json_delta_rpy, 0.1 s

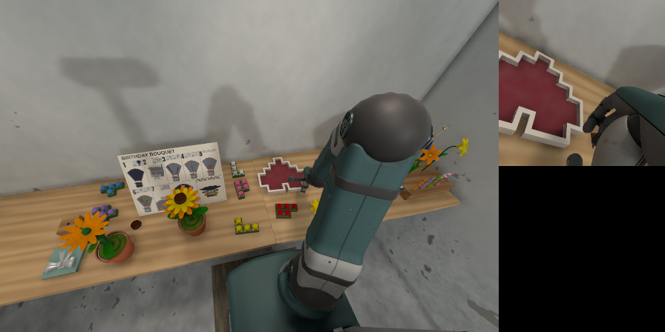R 433 -184 124, 1 2 -100, 87 -50 0, 19, tips 17 23 107, 17 71 107, 6 43 74. Base. Head -12 49. Camera 17 157 797, 65 -13 -75, -20 -98 0

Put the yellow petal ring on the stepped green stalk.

{"arm": {"position": {"x": -14.6, "y": -17.3, "z": -8.8}, "rotation": {"roll": 0.1, "pitch": 0.0, "yaw": -2.9}}}
